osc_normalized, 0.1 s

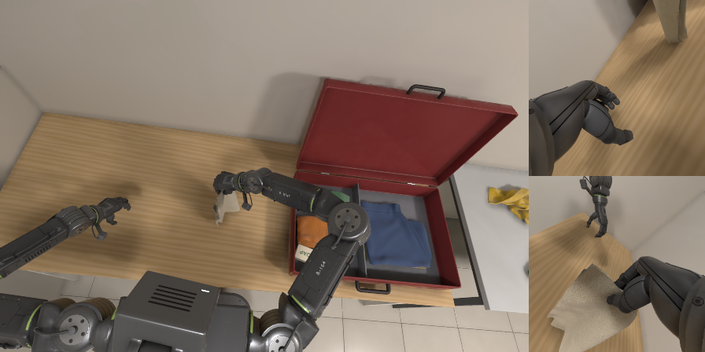R 492 -13 1060, 4 17 -99, 21 96 17, 0, tips 11 27 104, 17 39 104, 3 39 106, -11 39 103, -23 40 92. L 404 333 957, 0 0 -100, -91 42 0, 50, tips 12 -8 104, 17 -71 105, 3 -70 105, -11 -71 102, -23 -73 92. Base. Camera 112 -88 1965, 45 -7 -89, 7 -99 12

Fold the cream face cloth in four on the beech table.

[0.032, -0.024, 0.032, 0.059, -0.019, -0.062, 1.00, 0.000, 0.000, 0.000, 0.000, 0.000, 0.000, 0.000, 0.000, 0.000, 0.000, 0.000, 0.000, 0.000, 0.000, 0.000, 0.000, 0.000, 0.000, 0.000, 0.000, 0.000, -0.23, 0.000, 0.000, 0.000, 0.000, 0.000, 0.000, 0.000, 0.000, 0.000, 0.000, 0.000, 0.000, 0.000, 0.000, 0.000, 0.000, 0.000, 0.000]
